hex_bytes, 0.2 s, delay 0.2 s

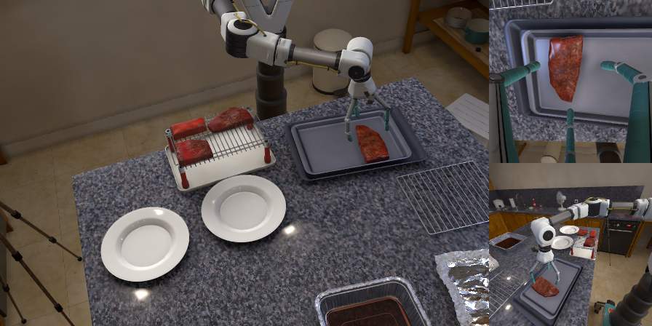R 326 1167 1236, 15 99 -7, -93 16 32, 130, tips 0 -72 200, 62 36 199, -62 36 200. Base. Camera 1258, -5 73 68, 100 7 0

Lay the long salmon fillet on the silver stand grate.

8307D188275F7CB67E40A800800800800800800800800800800800800
